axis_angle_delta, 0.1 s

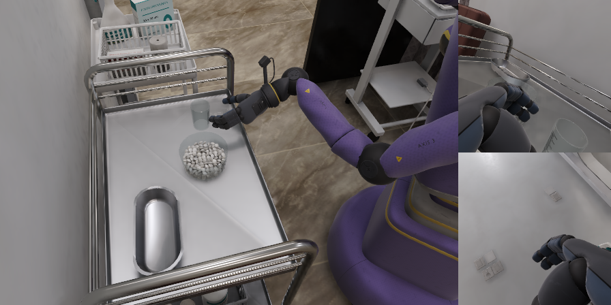R 421 -54 1015, -10 99 -3, 91 11 41, 83, tips 17 -11 104, 26 92 107, 7 92 107. L 672 268 744, 86 17 -48, 19 -98 -1, 68, tips 17 1 106, 26 -82 107, 7 -82 107. Camera 332 815 1362, 32 -55 -78, -86 -51 1

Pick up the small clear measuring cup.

right position: 0.0 0.0 0.0; rotation: -0.54 -0.83 -0.13 0.1
left position: 0.9 0.3 -0.8; rotation: 0.41 0.62 0.67 0.7; gripper: 6.8; thumb: 0.0 -0.1 0.0; index: 0.0 0.0 0.0; middle: 0.0 0.0 0.0
